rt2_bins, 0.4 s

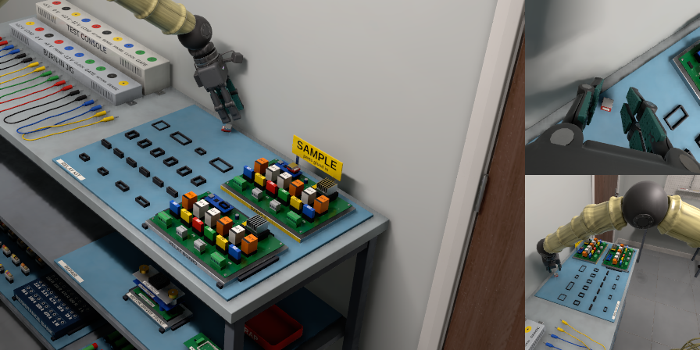R 999 -262 74, 25 -36 -90, -80 -60 2, 42. Base. Camera -365 -1565 1147, 63 54 -56, 68 -73 6

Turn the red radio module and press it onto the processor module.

0 127 128 108 128 128 128 160 128 128 128
